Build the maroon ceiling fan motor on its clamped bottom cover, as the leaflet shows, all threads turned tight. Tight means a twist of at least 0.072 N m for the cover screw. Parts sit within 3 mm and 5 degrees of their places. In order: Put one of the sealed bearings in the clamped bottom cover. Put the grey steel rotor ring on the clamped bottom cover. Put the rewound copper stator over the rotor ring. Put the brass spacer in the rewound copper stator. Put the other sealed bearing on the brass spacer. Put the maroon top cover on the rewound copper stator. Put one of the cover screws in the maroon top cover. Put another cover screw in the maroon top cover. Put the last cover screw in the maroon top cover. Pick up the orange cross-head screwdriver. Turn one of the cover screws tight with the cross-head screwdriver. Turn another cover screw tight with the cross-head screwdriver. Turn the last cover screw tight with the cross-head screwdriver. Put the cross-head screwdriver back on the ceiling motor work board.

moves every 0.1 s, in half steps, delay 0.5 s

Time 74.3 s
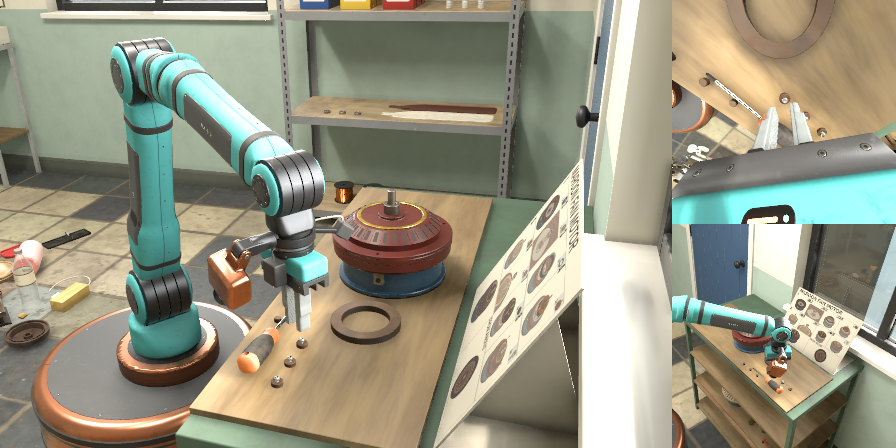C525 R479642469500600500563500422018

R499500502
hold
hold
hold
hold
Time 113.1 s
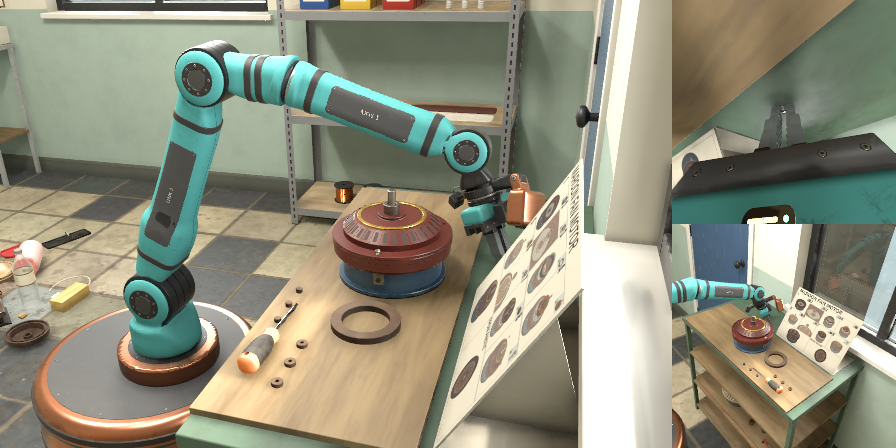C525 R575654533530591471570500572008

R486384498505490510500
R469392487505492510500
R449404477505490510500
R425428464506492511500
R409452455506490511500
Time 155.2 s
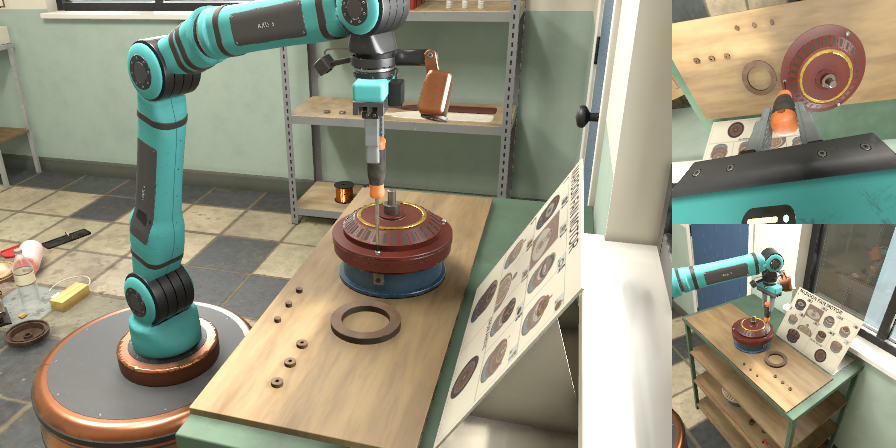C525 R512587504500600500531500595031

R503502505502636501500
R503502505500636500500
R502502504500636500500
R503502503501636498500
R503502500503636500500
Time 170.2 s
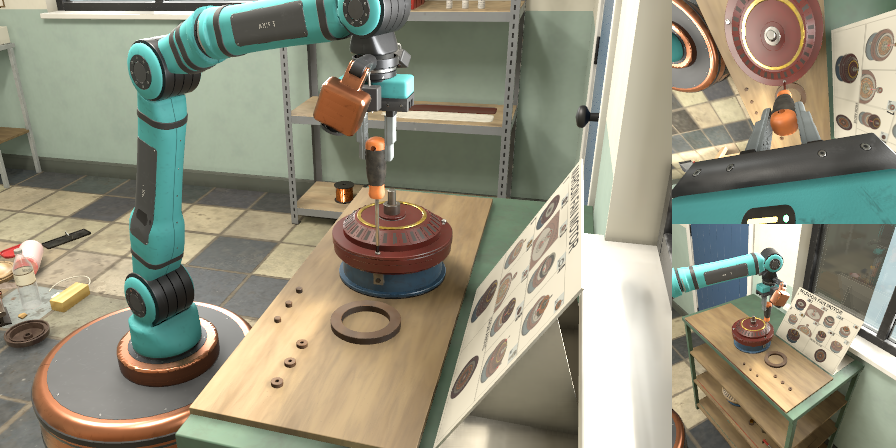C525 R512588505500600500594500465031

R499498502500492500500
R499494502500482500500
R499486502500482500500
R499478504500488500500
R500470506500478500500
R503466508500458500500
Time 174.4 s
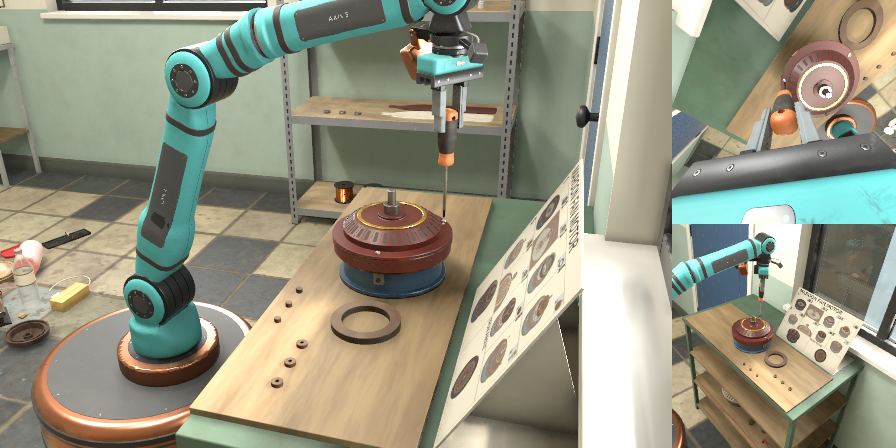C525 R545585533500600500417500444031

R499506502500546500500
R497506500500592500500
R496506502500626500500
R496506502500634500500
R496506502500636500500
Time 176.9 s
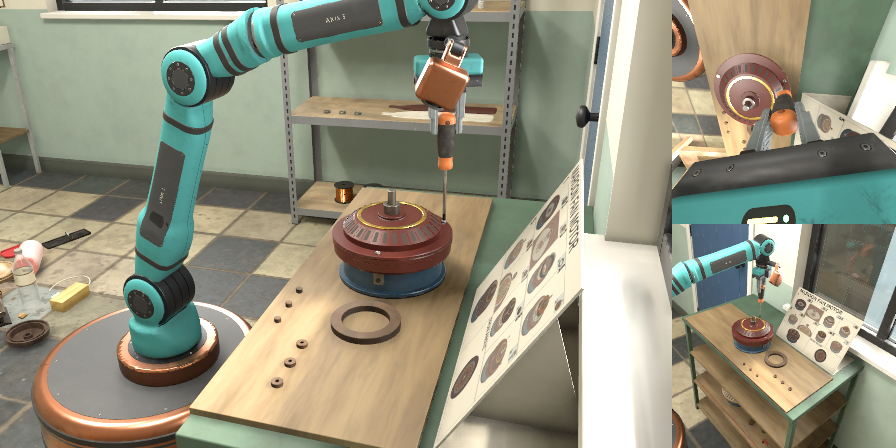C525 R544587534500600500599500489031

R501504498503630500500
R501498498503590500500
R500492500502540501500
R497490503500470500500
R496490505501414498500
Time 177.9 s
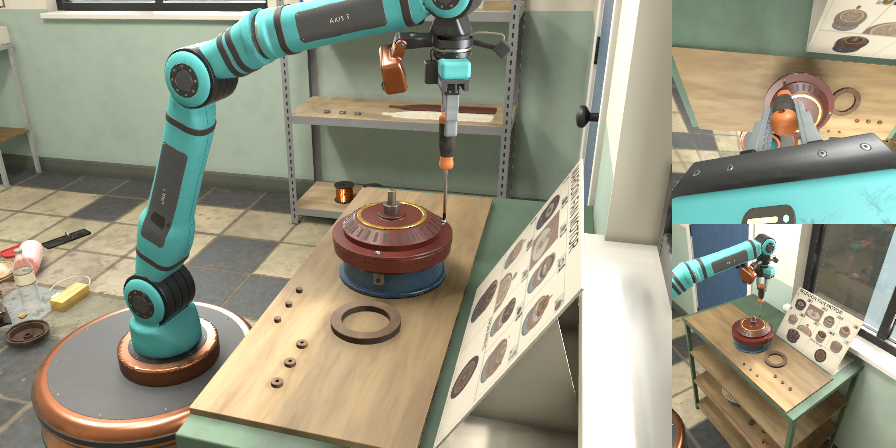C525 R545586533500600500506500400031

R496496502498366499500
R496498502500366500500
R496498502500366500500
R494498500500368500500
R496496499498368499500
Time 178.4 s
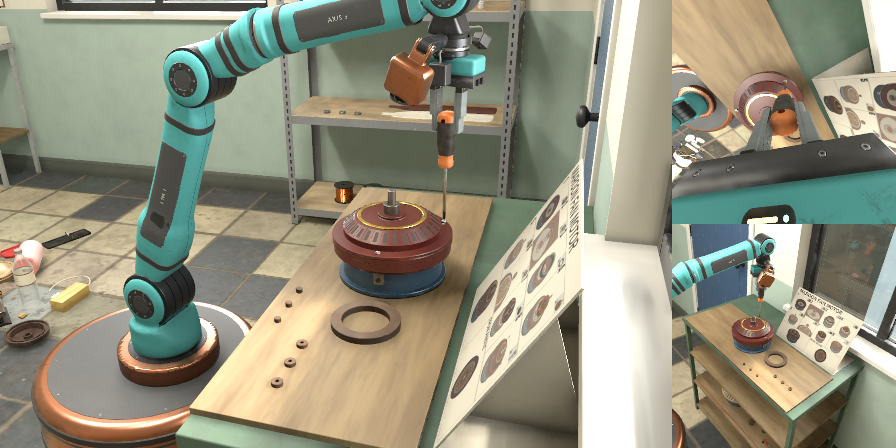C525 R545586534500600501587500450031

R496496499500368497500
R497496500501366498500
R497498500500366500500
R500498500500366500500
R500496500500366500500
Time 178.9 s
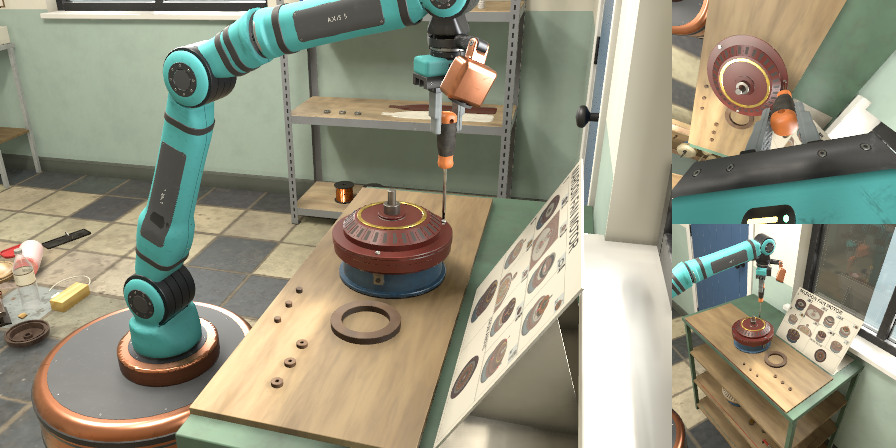C525 R544586534499600500588500548031

R500496500500366500500
R500496500500366500500
R500496500500368500500
R500496500500368500500
R500498500500366500500
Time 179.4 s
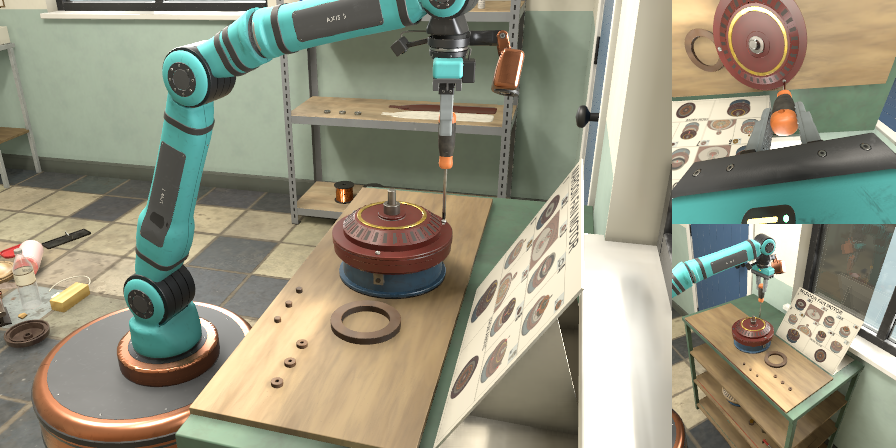C525 R544586533500600500506500600031

R500498503500370500500
R500504503502408501500
R499508504502452501500
R499510502
hold
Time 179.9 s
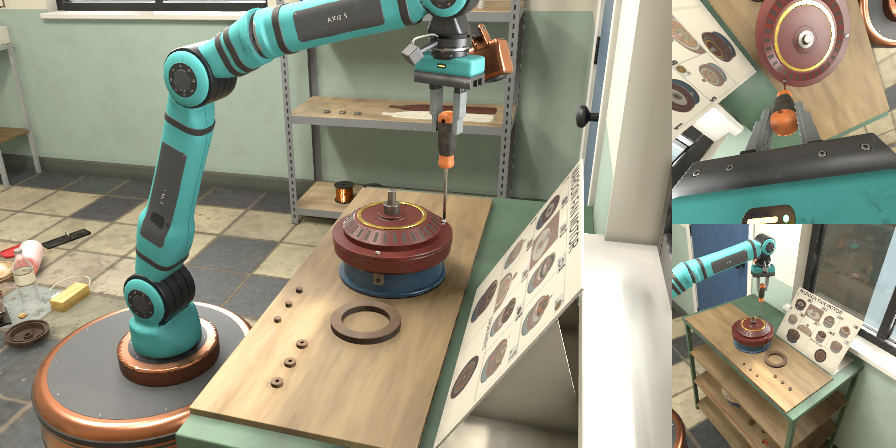C525 R545586532500600499418500557031

hold
hold
R497504503500546500500
R497504503500592500500
R495504503500626500500
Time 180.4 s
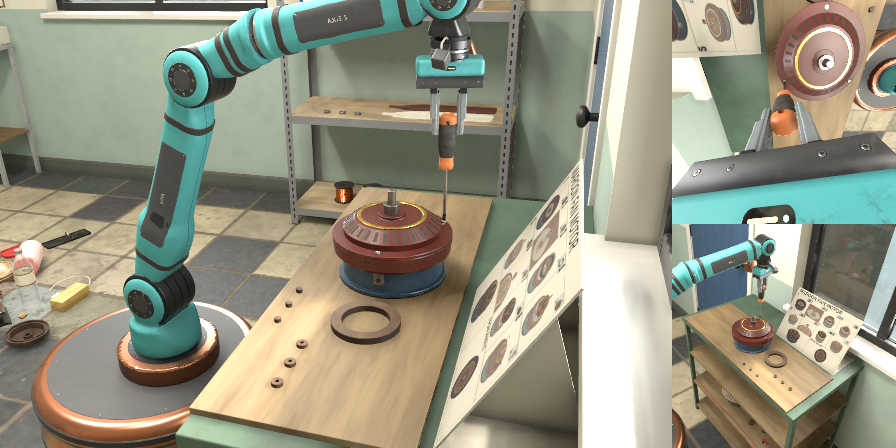C525 R545587533500600500400500509031

R496504502502634501500
R495504503500634500500
R496502505500636500500
R495502506499636502500
R498502506500636503500
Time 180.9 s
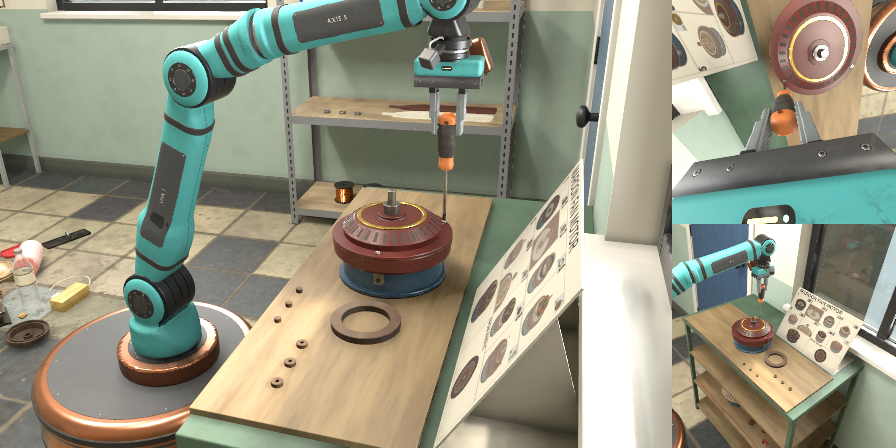C525 R545587533500600500408500540031

R498502506502636501500
R498502506502636501500
R498502506500636500500
R499502507502634501500
R500502506502634501500
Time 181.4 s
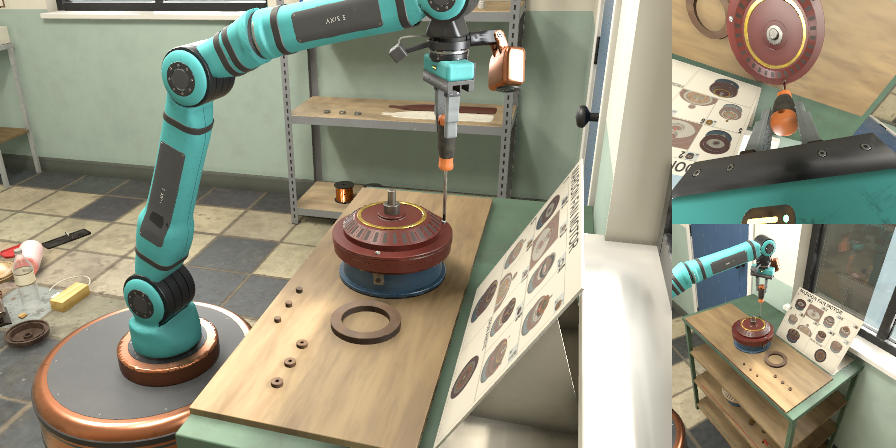C525 R544587533500600500486500599031

R500502506502636501500
R502502504502636501500
R502502504502636501500
R502502504502636501500
R503502503502636501500
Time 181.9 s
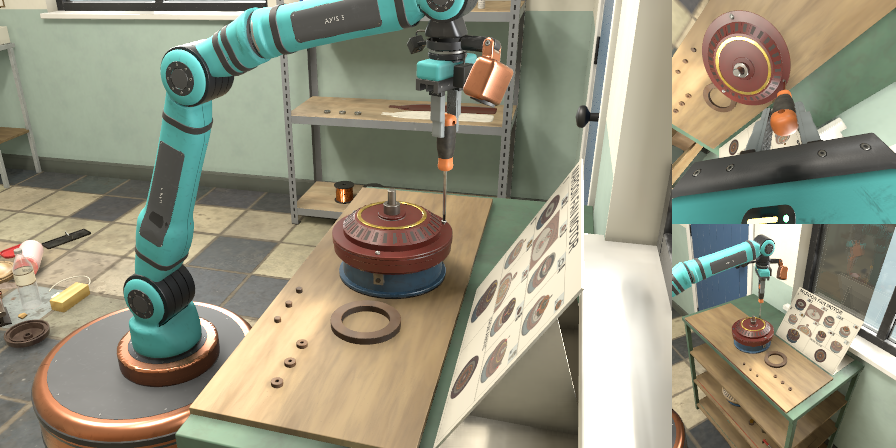C525 R544587533501600500577500564031

R503502503502636501500
R502502501502634501500
R502502501503634500500
R500502500501636498500
R500500500501632498500
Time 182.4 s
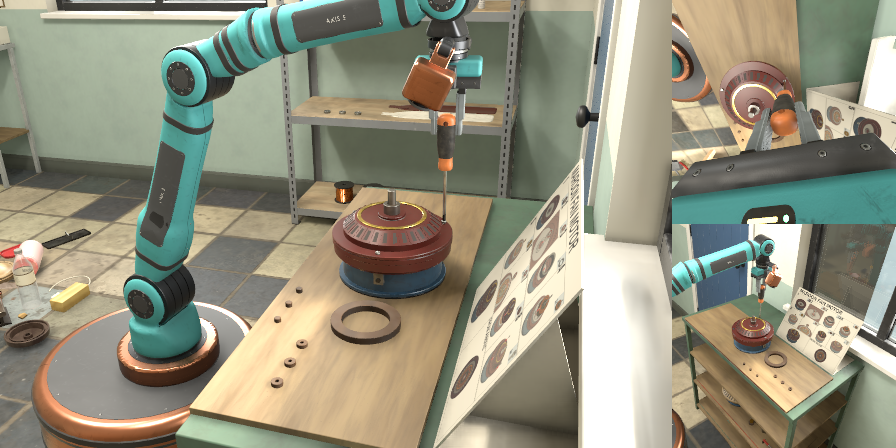C525 R545587534501600500595499468031

R500494500502596501500
R499488502502546501500
R497486503501476498500
R496488505501418498500
R496492505500382497500
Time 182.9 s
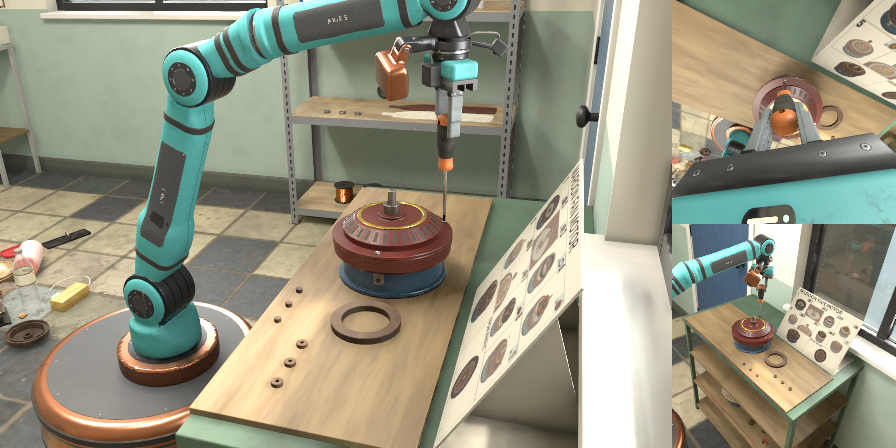C525 R545587533500600499523499403031

R497496503498368499500
R496498505498366499500
R495496503497366500500
R495498503499368502500
R496496502500368500500
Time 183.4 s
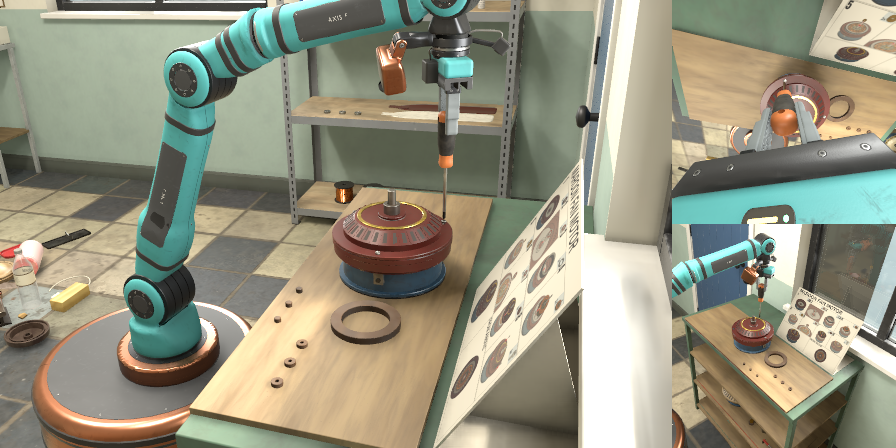C525 R545586534500600501521501402031

R496498502500366500500
R496496502500366497500
R496496502498366499500
R496496502500368500500
R497498500500368500500
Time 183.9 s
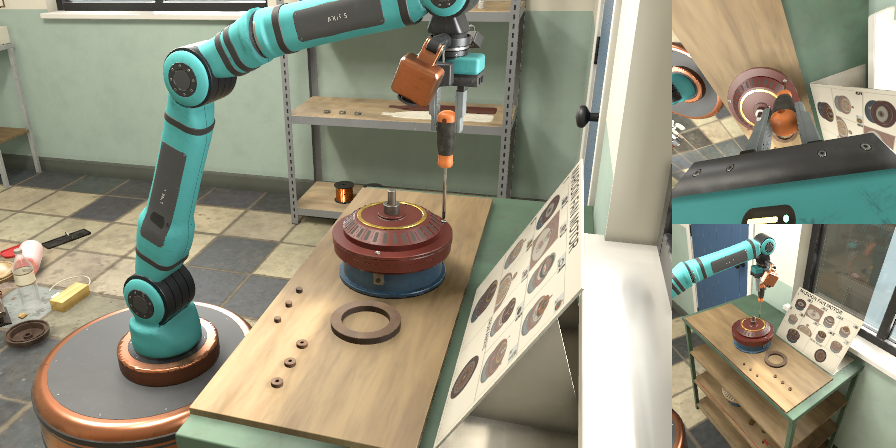C525 R545586534500600500594500467031

R497498500500366500500
R496496499501366498500
R497496500501366498500
R498496499501368498500
R500498500500366500500
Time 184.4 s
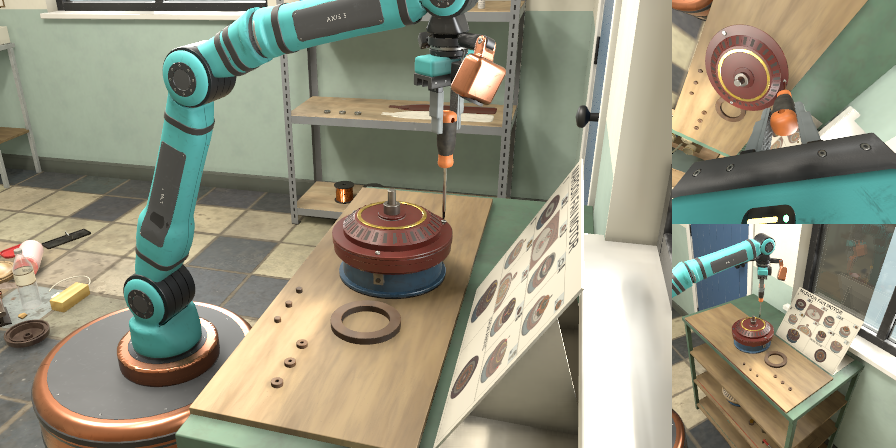C525 R544586534499600500578500563031

R500496500500366500500
R500496500500366500500
R500496500500366500500
R502496501500366500500
R500498503500370500500
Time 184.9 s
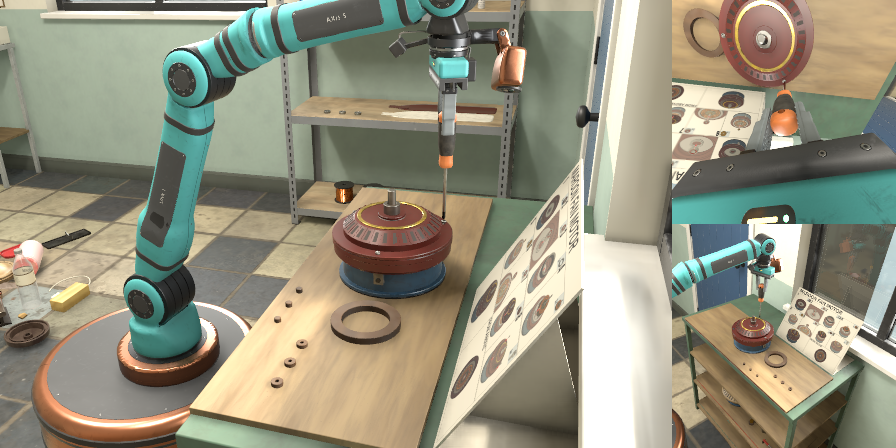C525 R544586533500600500488500599031

R500504503500404500500
R499510502500448500500
R499508502
R499504502
hold
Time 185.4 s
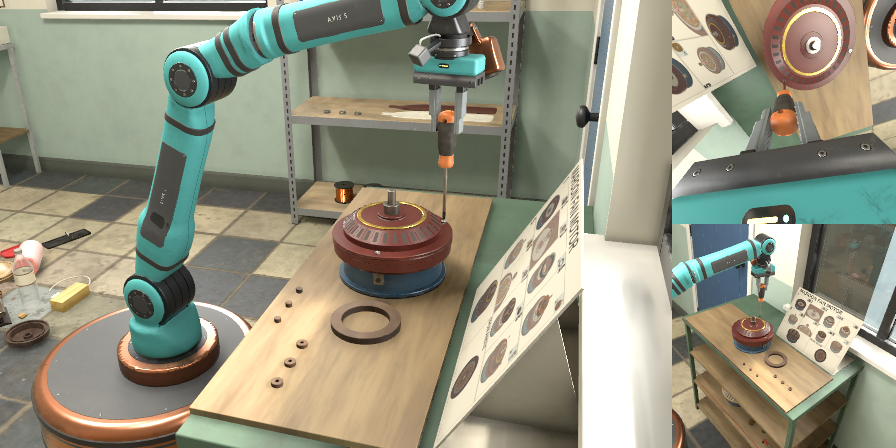C525 R545586533500600500409500541031

hold
R497502503500544500500
R497502503500590500500
R495502503500626500500
R495502503500634500500
R495502503500636500500
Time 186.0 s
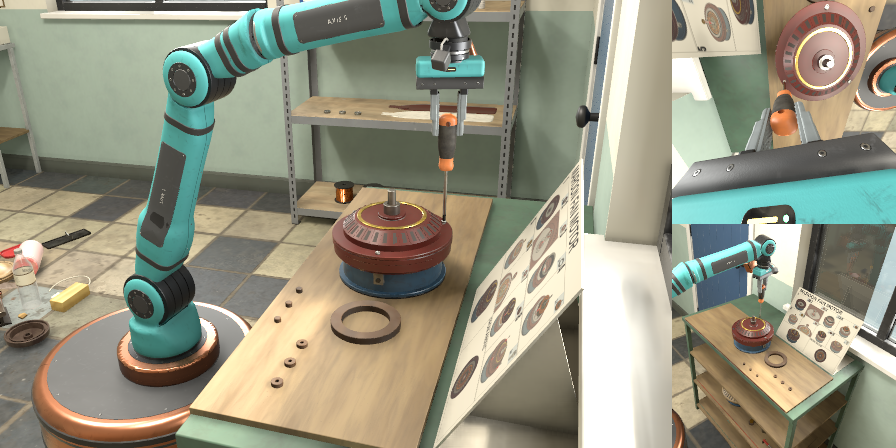C525 R545587532500600500400500509031

R496502505502636501500
R498502506502636501500
R498502506502636501500
R498502506500634500500
R498502506500634500500
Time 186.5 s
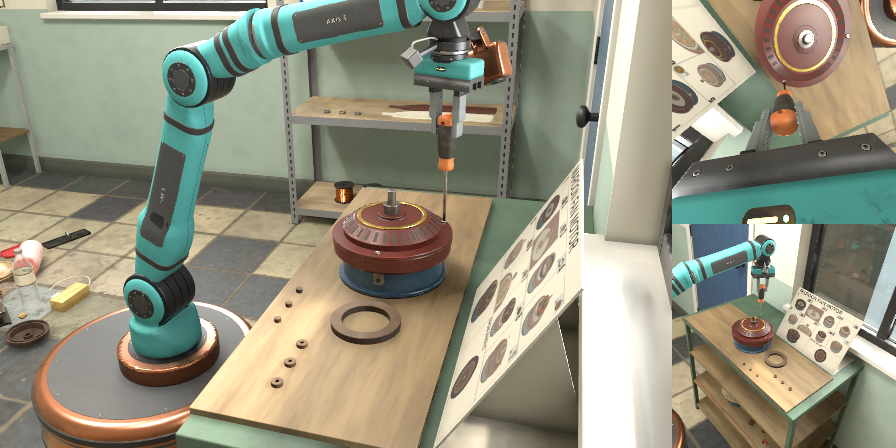C525 R544587533500600500431500573031

R499502507502636501500
R500502506502636501500
R500502506502636501500
R500502506502636501500
R500502506502636501500
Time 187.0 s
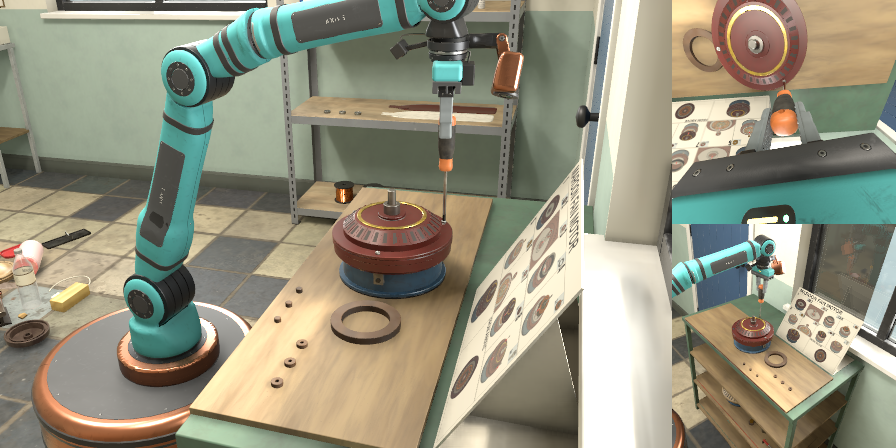C525 R544587533500600500526500597031

R502502504502636501500
R502502504502636501500
R503502503502636501500
R503502503502636501500
R502502501502634501500
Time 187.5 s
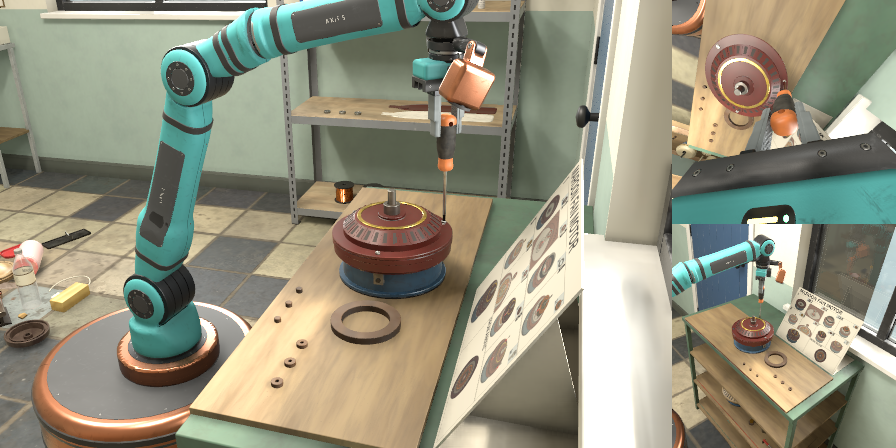C525 R544587534500600500596500528031

R502502501503634500500
R500502500501636498500
R500500500501632498500
R500494500502596501500
R499488502502546501500
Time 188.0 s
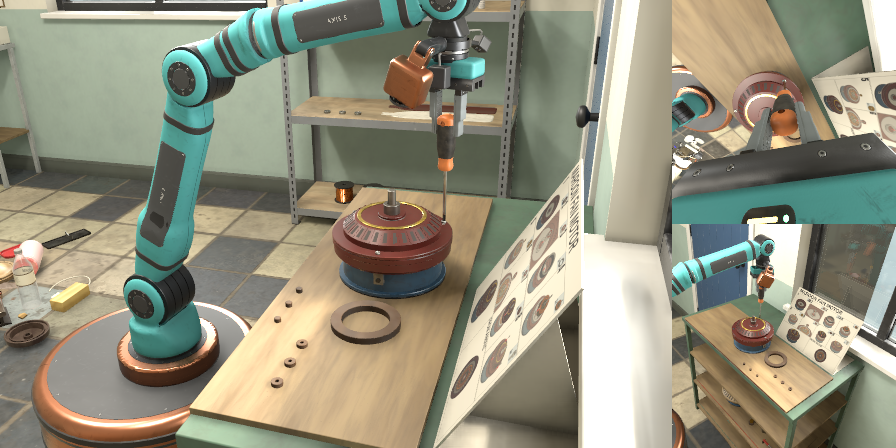C525 R545587534500600500574500433031

R497486503501476498500
R496488505501418498500
R496492505501382498500
R497498503500370500500
R497498503498368499500
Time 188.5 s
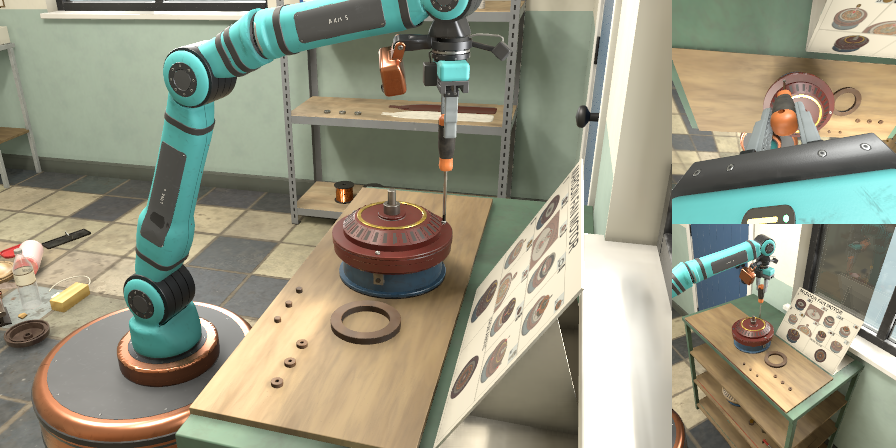C525 R545587533500600500494500400031

R495496503498366499500
R495496503498366499500
R495496503498366499500
R496498502498366499500
R496496502500366500500
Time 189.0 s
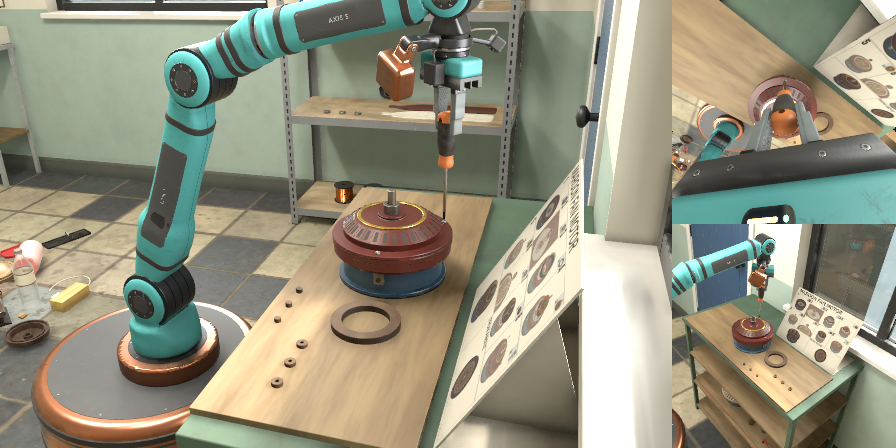C525 R545586534500600501558501418031

R496498502500366500500
R496498502500368500500
R496496502500368497500
R496496499500368497500
R498496499500366500500
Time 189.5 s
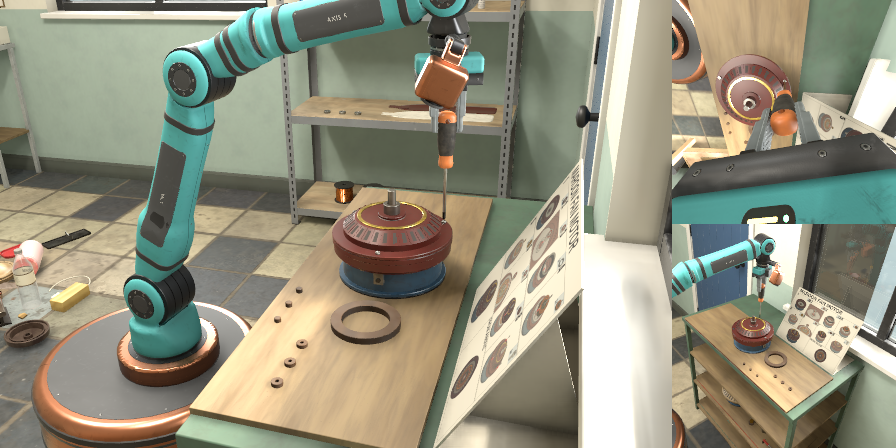C525 R544586534500600500600500507031

R498498499500366500500
R500498500500366500500
R498496499500366500500
R498496499500366500500
R500496500500366500500
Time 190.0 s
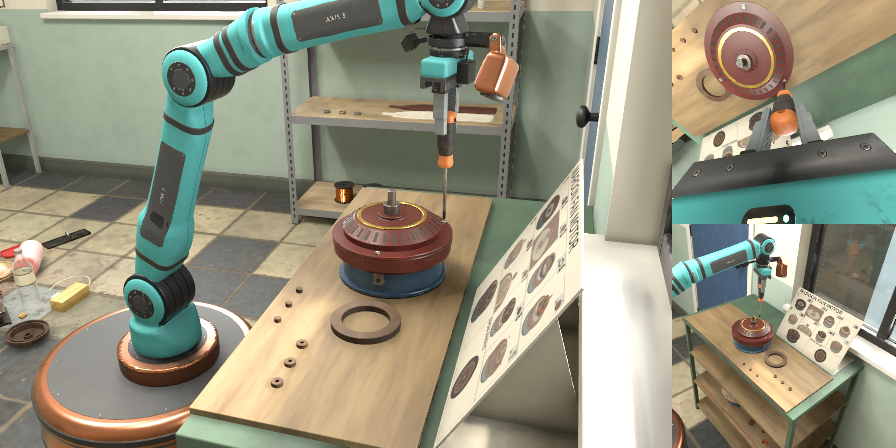C525 R544586533500600500547500588031

R502496501500368500500
R500496503500368500500
R500498503500370500500
R500504503502402501500
R499508502502446501500
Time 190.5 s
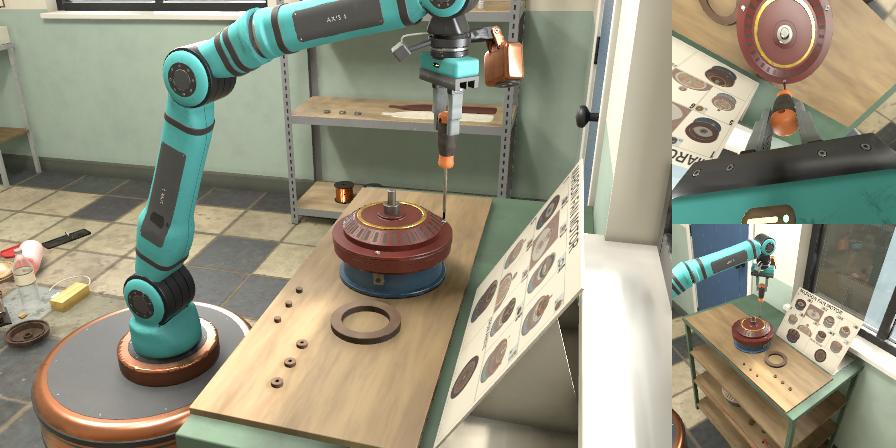C525 R544586533500600500449500586031

R499510502
hold
hold
hold
R497502503500546500500
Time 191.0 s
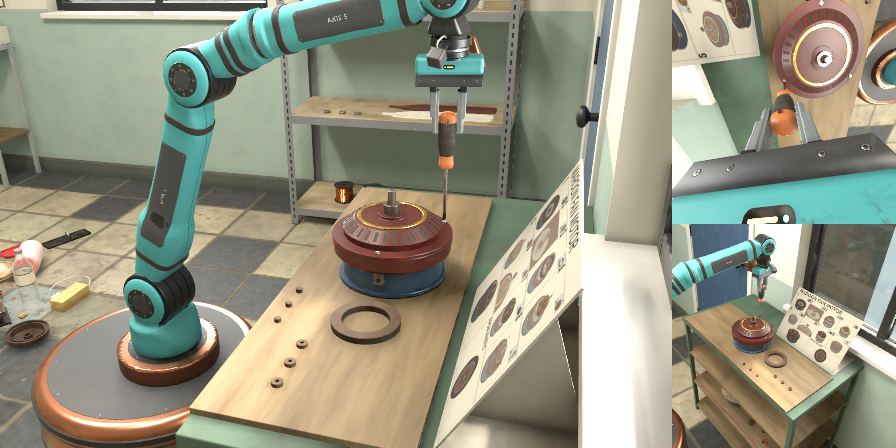C525 R545586533500600500401500513031

R497502503500592500500
R495502503500626500500
R496502502502634501500
R495502503500634500500
R496502505500636500500
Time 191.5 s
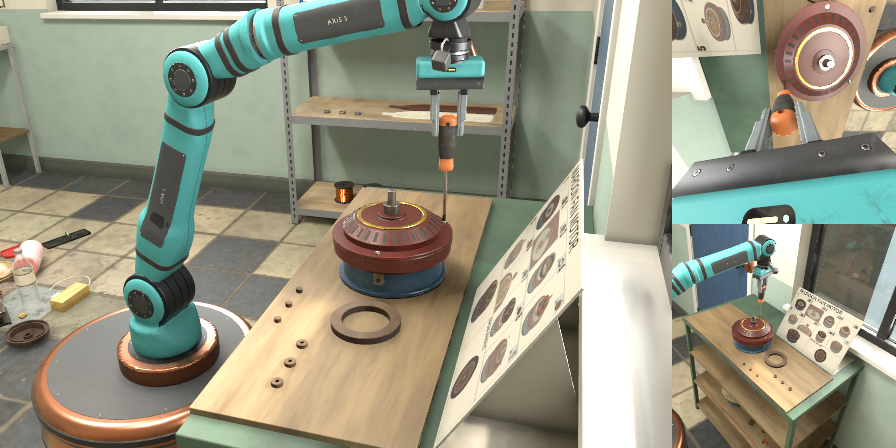C525 R545587532500600500400500510031

R496502507499636502500
R498502506500636503500
R498502506502636501500
R498502506502636501500
R498502506502636501500
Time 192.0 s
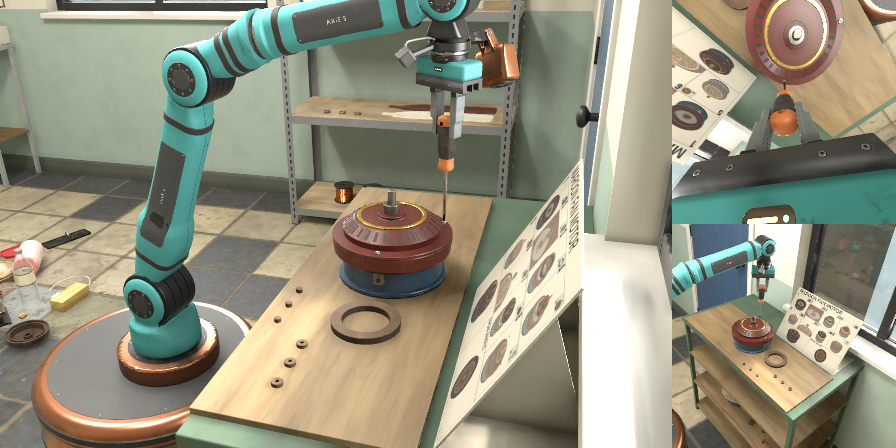C525 R544587532500600500447500585031

R500502506502634501500
R500502506502634501500
R500502506502636501500
R500502506502636501500
R502502504502636501500
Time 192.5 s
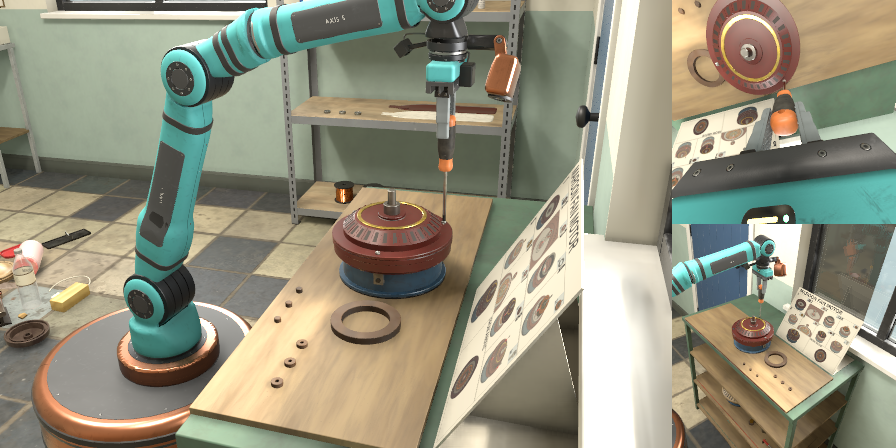C525 R544587533500600500545500589031

R502502504502636501500
R503502503502636501500
R503502503502636501500
R502502501502636501500
R502502501503636500500
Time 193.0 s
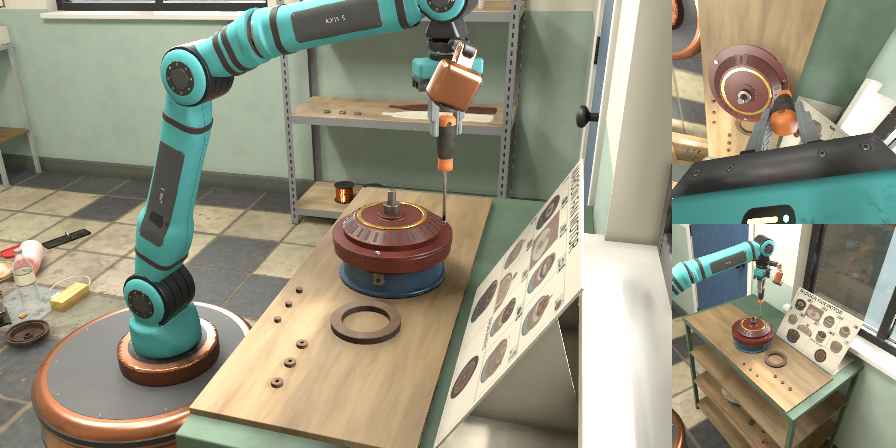C525 R544587534501600500600499509031

R500502500501636498500
R500500500501630498500
R500494500502594501500
R500488500502546501500
R499486502503476500500
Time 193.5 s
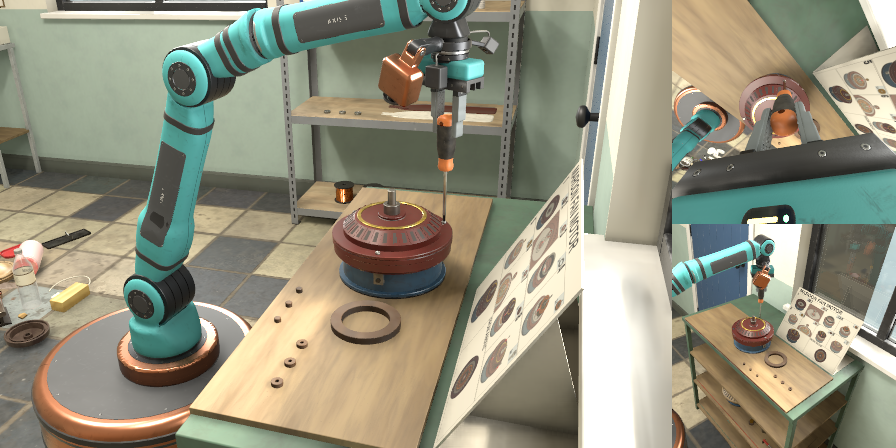C525 R545587534500600499559500419031

R496488505501420498500
R496494505500382497500
R496496505498370499500
R496496505498366499500
R495496503498366499500
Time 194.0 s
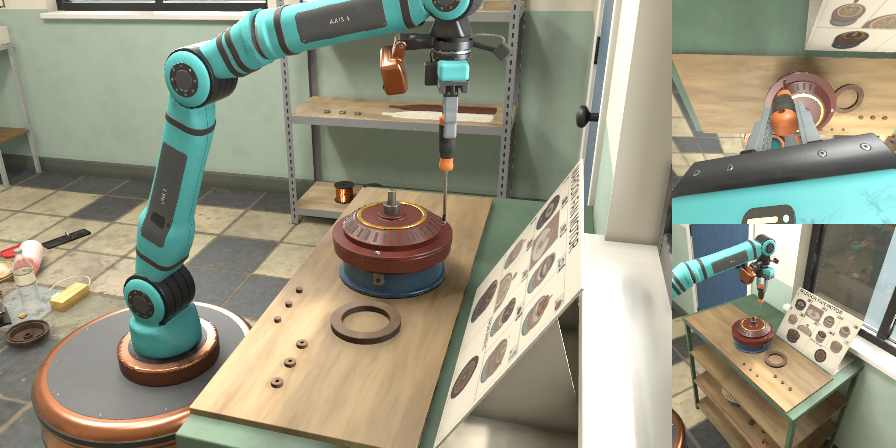C525 R546587533500600500494500400031

R495496503498366499500
R495498503498368499500
R496498502500368500500
R496498502500366500500
R497496500500366500500
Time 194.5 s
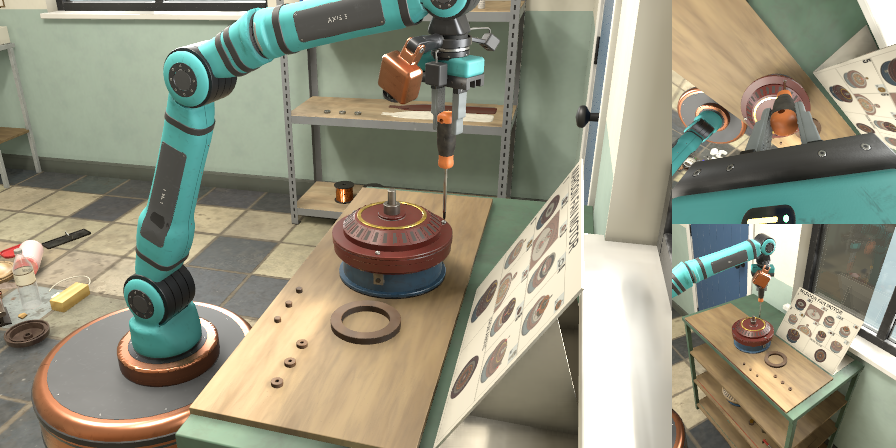C525 R545586534500600501573500432031

R496496502498366499500
R497496500498368499500
R497496500498368499500
R497498500500366500500
R497498500500366500500
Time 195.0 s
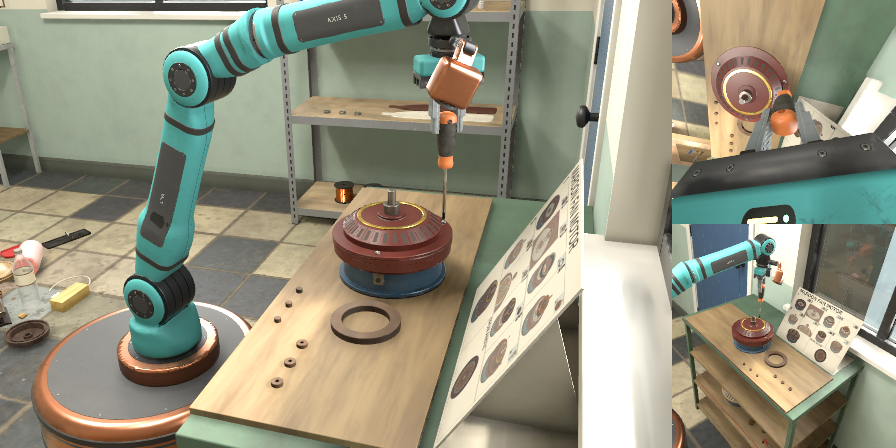C525 R544586534500600501596500527031

R498498499500366500500
R498496499501366498500
R498496499500366500500
R500496500502366501500
R502496501500368500500
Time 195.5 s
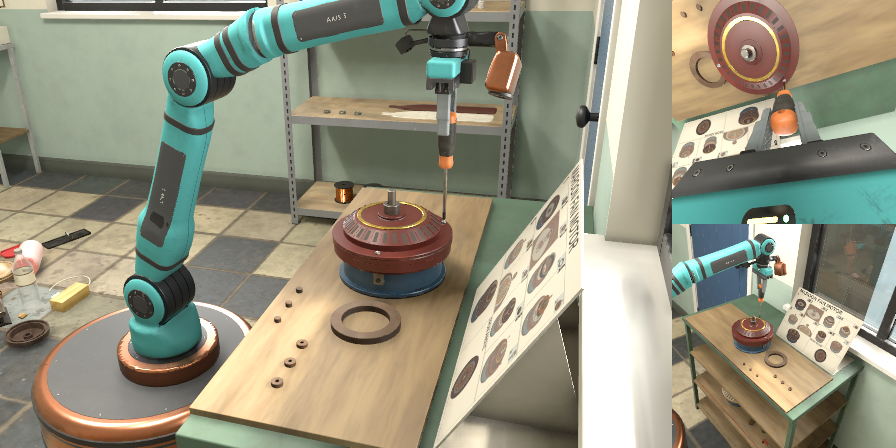C525 R544586533500600500528500596031

R502498501500368500500
R502498501500370500500
R499502502500402500500
R500508503
R497510503500482500500
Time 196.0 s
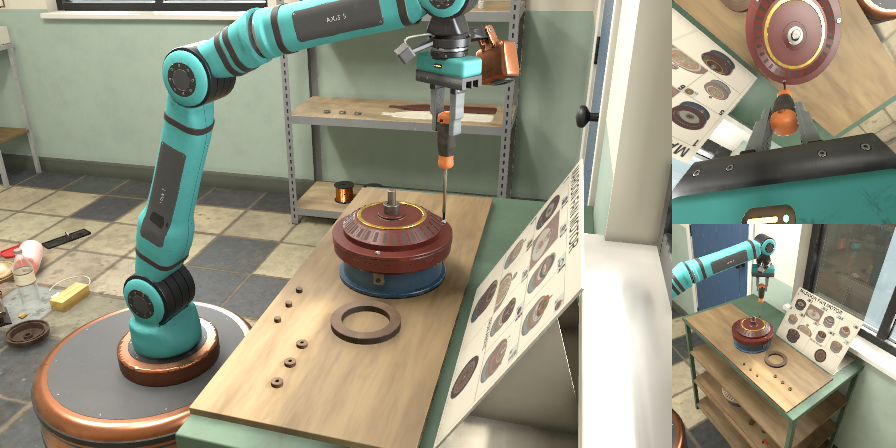C525 R544586533500600500432500574031

hold
hold
hold
R499502502502546501500
R499502502502592501500
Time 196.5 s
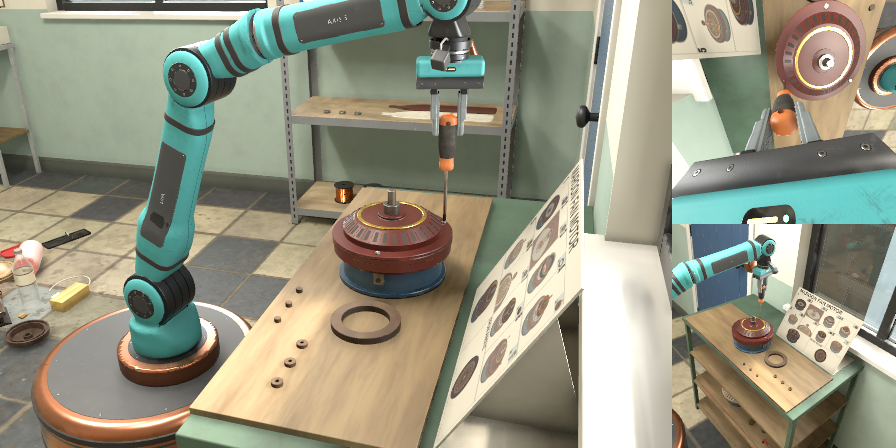C525 R545587532500600500400500510031

R496502502502626501500
R495500503500634500500
R496500505500636500500
R496502505499634502500
R498502506500614503500
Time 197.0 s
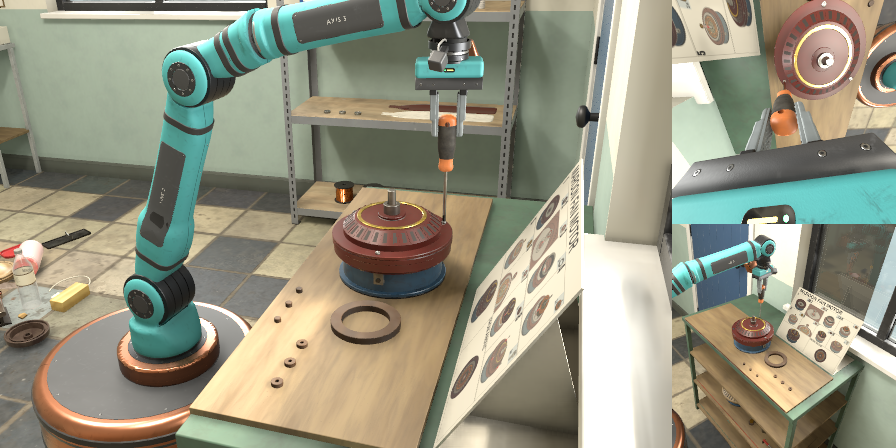C525 R545587533500600500402500522031

R496500505502584501500
R496500505500560500500
R497500503500548500500
R499500504502546501500
R499500504502546501500
